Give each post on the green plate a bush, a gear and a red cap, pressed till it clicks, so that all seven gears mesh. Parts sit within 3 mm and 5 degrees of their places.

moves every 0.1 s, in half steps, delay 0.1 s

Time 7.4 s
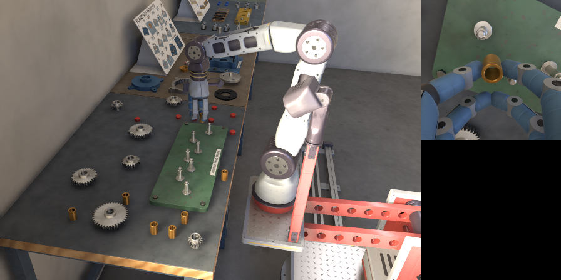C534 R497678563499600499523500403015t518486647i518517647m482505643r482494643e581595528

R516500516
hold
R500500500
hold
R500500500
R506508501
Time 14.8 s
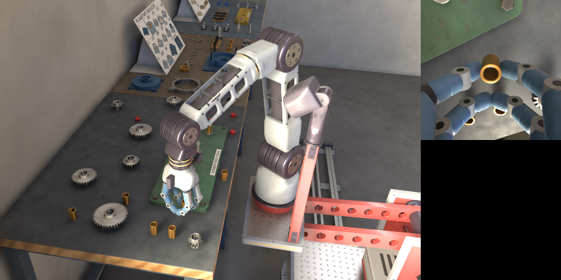C534 R486687457500600500583500444015t518485646i518516646m482506642r482494642e552597516

R501460593502512500500
R502472597502514500500
R500482599502514500500
R501488601502516500500
R501494603500516500500
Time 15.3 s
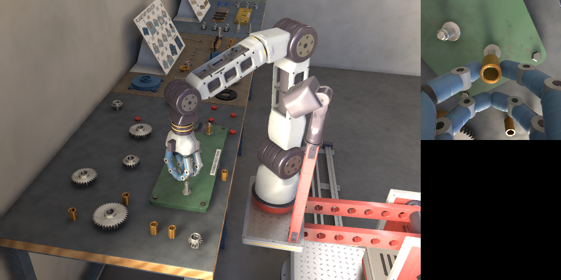C534 R486679482500600500575500434015t518485646i518516646m482506642r482494642e564595529

R501498603500516500500
R501498601502516500500
R501498601502516500500
R501500603502516500500
R501500603502516500500
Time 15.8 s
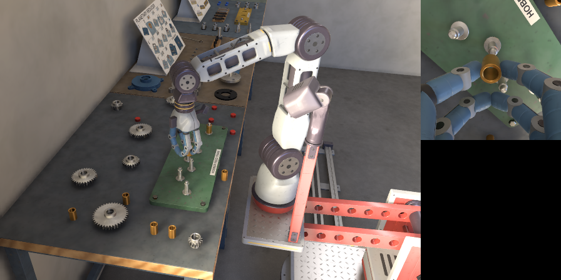C534 R487678510500600499564499423015t518485646i518516646m482506642r482494642e575595534

R501500601502514500500
R501500603502512502500
R501500601502512502500
R499500593502512500500
R500500581502508500500
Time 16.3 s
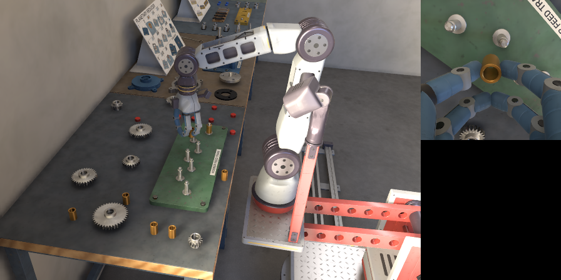C534 R487678538500600499554499416015t518485646i518516646m482506642r482494642e579595532

R499500561502506500500
R498500541
R499502522502502500500
hold
hold
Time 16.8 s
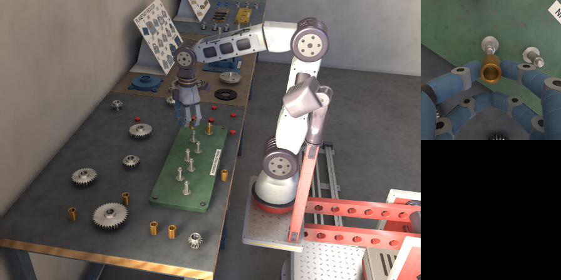C534 R487679550500600499550500413015t518485646i518516646m482506642r482494642e577595531

hold
hold
R507506503
R511514506502500500500
R509522505
R502524502
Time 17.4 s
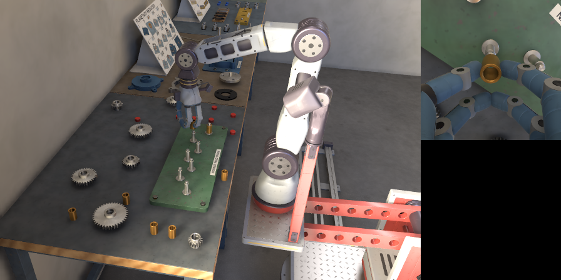C534 R488680551500600500550500413015t518485646i518516646m482506642r482494642e578595531

R500528502
R500532500
R500534500
R500534500
R500526500
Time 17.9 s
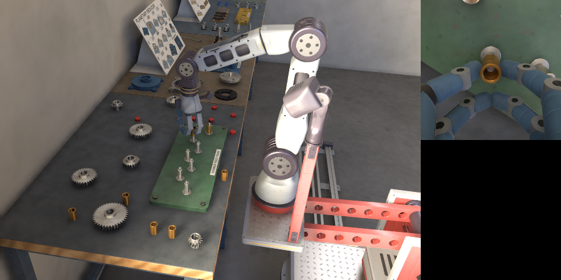C534 R489688551500600501550501413015t518485646i518516646m482506642r482494642e575595531

R500518500
R500510500
hold
hold
hold
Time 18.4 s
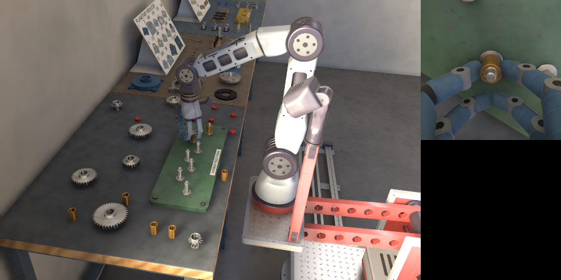C534 R488693551500600501550501413015t518485646i518516646m482506642r482494642e574594531

Rt500507497i500490497m500496498r500505498
R500500500500498500500t500499500i500499500m500499500r500501500
Ri500501500m500501500r500499500
hold
R500498500t500500499i500501500m500501500r500499500
Rt500499500m500501500r500499500
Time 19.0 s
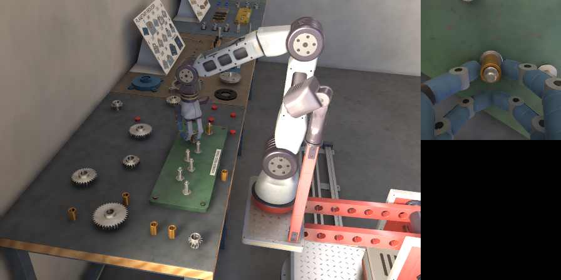C534 R488693551500600501551501414019t518483646i518518646m482507643r482492643e574594531

R500498500t500495500i500504499m500505500r500495500
R500494500t500491500i500509499m500514502r500487502
R500474500t500489500i500512500m500518503r500482503
R499456494498502500500t500488501i500513501m500519503r500481503
R493450465498500500500t500493501i500508501m500514502r500486502
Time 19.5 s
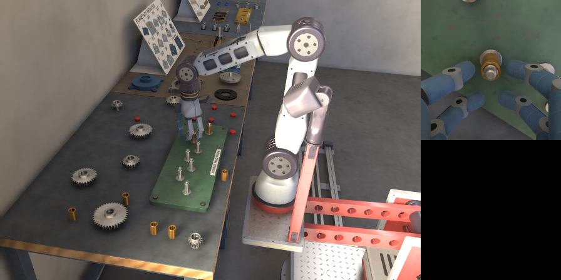C534 R488690551500600501551501414035t518475646i518525646m482518645r482482645e575595531

R484456432t500496500
R479472408500498500500i500501500
R477488398500496500500m500502500r500498500
R477498396
R477500396498496500500
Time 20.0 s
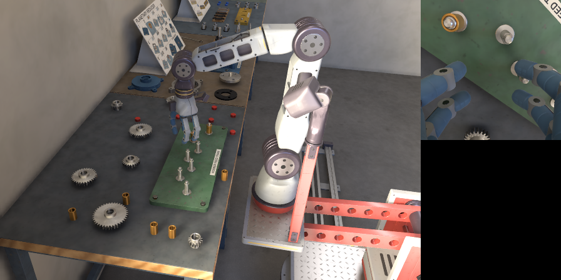C534 R484681533500600501552501414050t518467646i518533647m482532647r482468646e576595532

R477502396498496498500
R477502396498496500500
R477502396498496500500
R477500394498496500500
R475502395498496500500
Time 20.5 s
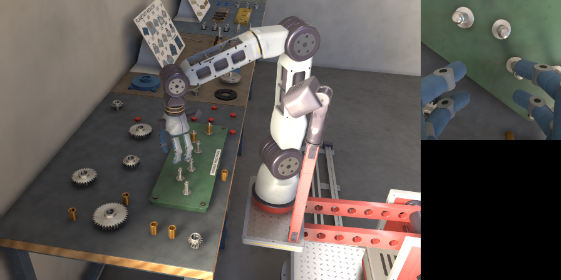C534 R478681504500600501555501416050t518467646i518533647m482533646r482467646e566594531

R477502396498496500500
R477500396498496500500
R477500396498496500500
R477502396498496500500
R477502398500496500500
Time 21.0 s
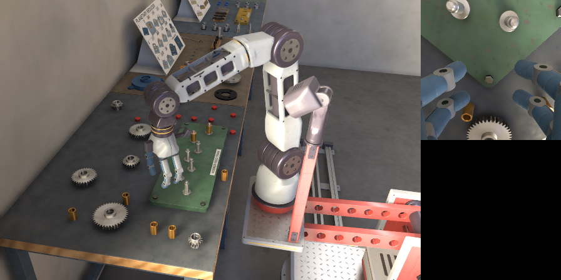C534 R472681476500600500558500418050t518467646i518533647m482533646r482467646e551597522

R477506398500496500500
R477512400498496500500
R479522410498496500500
R483530426
R489534449
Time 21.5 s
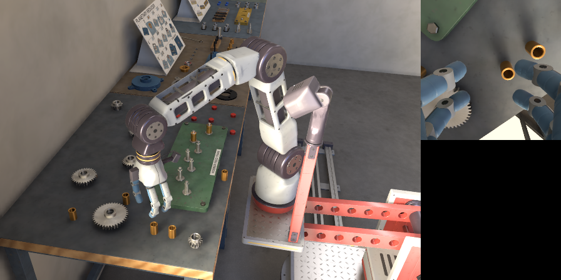C534 R466683449500600501561501421050t518467646i518533647m482533646r482467646e538603506

R494532473
R499518490
R500506498
hold
hold
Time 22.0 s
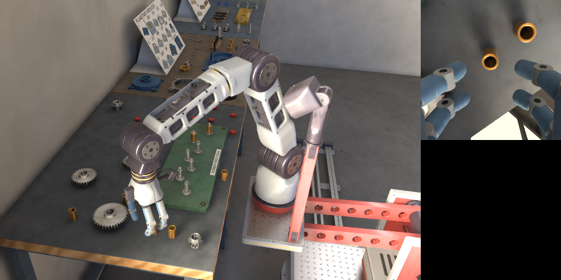C534 R464689441500600500561500421050t518467646i518533647m482533646r482467646e534606501

R500524502t500503500i500496500m500497500r500503500
R500544502t500506500i500493500m500493500r500507500
R500540500t500510500i500490500m500490500r500510500
R500522500t500511500i500489500m500489500r500511500
R500512500t500511500i500488500m500488500r500512500
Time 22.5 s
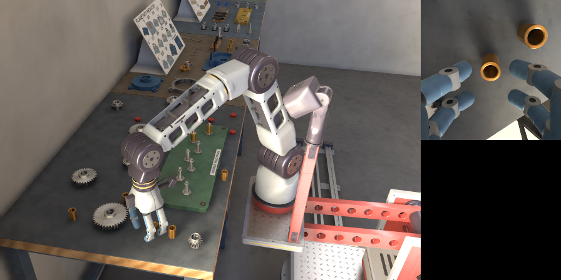C534 R464697441500600500561500421035t518475646i518525647m482525647r482475646e533606500

Rt500511500i500488500m500488500r500512500
R500500500t500501500i500497499m500497499r500503499
Rt500505498i500491497m500492497r500508497
Rt500510495i500484493m500487494r500513494
Rt500514494i500481492m500483493r500516493
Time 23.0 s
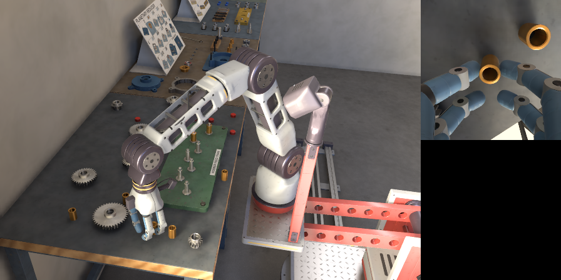C534 R464698441500600500561500421017t518483646i518516646m482513645r482487645e533607500

Rm500488495
Rt500514495i500481492m500491496r500509496
hold
hold
R501476506500498500500
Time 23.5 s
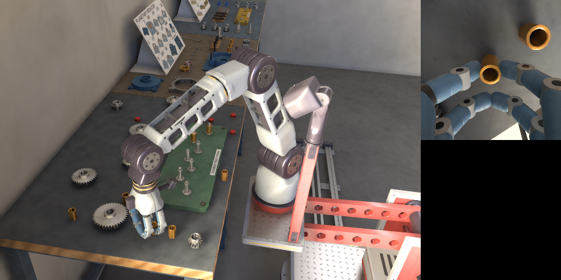C534 R464698441500600500561500421015t518484646i518515646m482506642r482494642e533607500

R504450516500496500500
R514436540500496500500
R522438568500494500500
R527448585500492500500
R530462595500492500500
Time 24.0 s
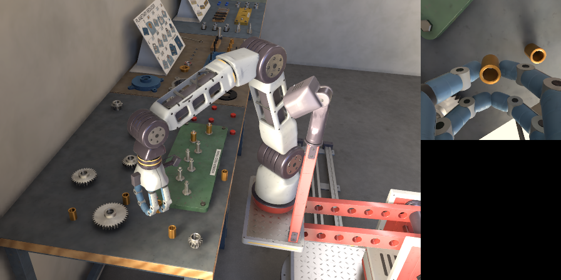C534 R468684452500600500564500423015t518484646i518515646m482506642r482494642e539602507

R533472598500490500500
R533480600502490500500
R533490600502490500500
R533496602502490500500
R533498602502490498500
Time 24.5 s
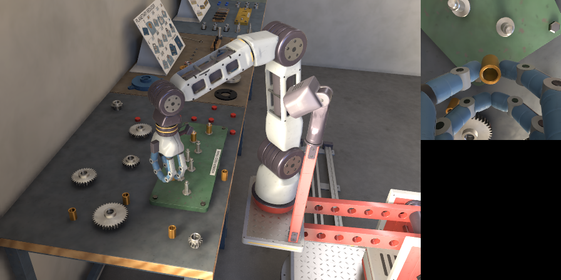C534 R477679480499600499571500430015t518484646i518515646m482506642r482494642e555596524

R533498602500490498500
R533498602500490500500
R533500602502490500500
R533500602502492500500
R533500600502492500500
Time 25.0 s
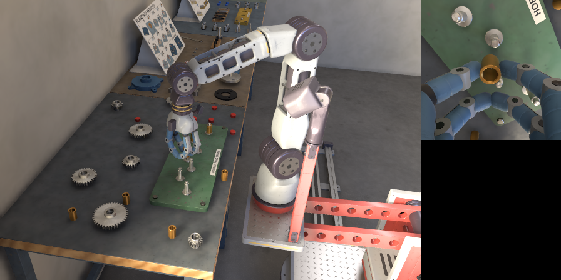C534 R486679508500600499577499437015t518484646i518515646m482506642r482494642e572594533

R530498595502492500500
R526500583502494500500
R519500564
R513500545502498500500
R505498523
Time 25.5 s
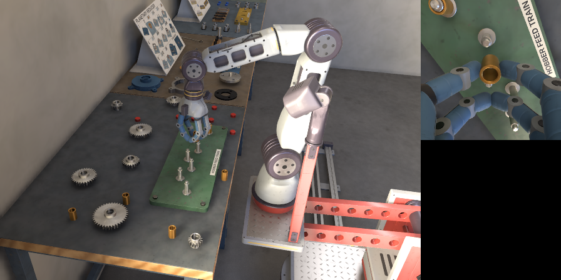C534 R493679529500600499580500441015t518484646i518515646m482506642r482494642e584595533

hold
R500500500502500500500
hold
R500502500
R505510505
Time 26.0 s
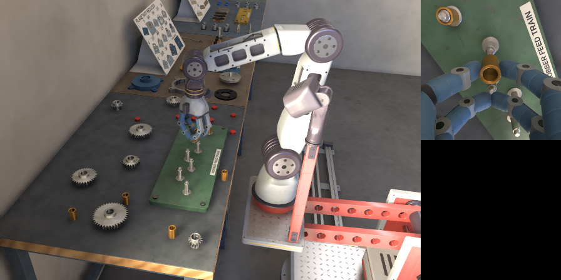C534 R493679531500600500581500441015t518484646i518515646m482506642r482494642e585596533

R508518511500500502500
R505522507
R503524504
R500528500
R502532500
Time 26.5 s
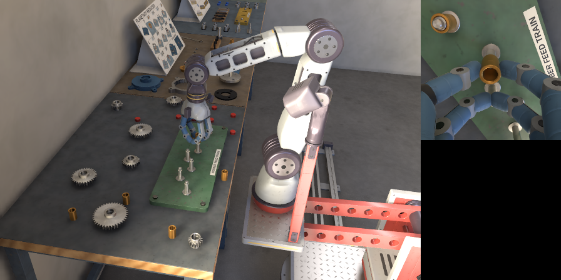C534 R494684533499600500581501441015t518484646i518515646m482506642r482494642e586596532

R502534500
R500532500
R500526500
R500518500
R500510500
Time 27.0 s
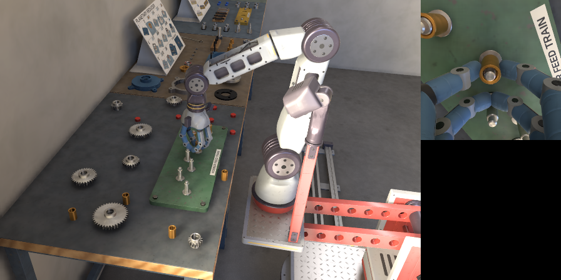C534 R494692533499600500581501441015t518484646i518515646m482506642r482494642e583595532

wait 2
R500500500t500511496i500486495m500494498r500506498
Rt500504499i500495499m500498499r500502499
R500500500500498500500t500499500i500501500m500501500r500499500
hold
Rt500499500m500501500r500499500
R500500500i500500499
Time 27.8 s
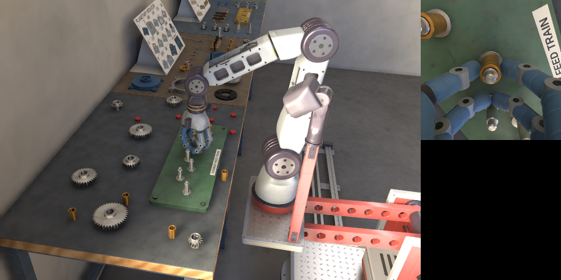C534 R494693533499600500581501442019t518482647i518517646m482507643r482492643e582595532

R500498500t500497500i500503500m500503500r500497500
R500494500t500493500i500507500m500510502r500490502
R500476500500502498500t500489500i500510501m500516503r500484503
R499458494t500489500i500512500m500519503r500482503
R493448469500504500500t500491500i500510500m500517502r500484502
R487452437500504500500r500489501
